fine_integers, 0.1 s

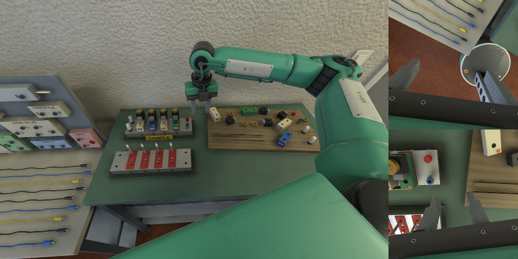R 548 -206 150, -1 0 -100, -15 -99 0, 44. L 383 448 290, 0 0 -100, 0 -100 0, 110. Base. Head -20 49. Camera 128 -26 554, 62 -23 -75, -34 -94 0
54794,-20583,15025,31317,-2329,-89,4384,38258,44849,28991,31394,12,-27,11000,0,0,0,-3498,8496

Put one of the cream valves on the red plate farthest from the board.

58216,-25992,13556,31366,-1371,-102,4384,38254,44835,28957,31410,12,-18,11000,0,9,0,-3495,8492
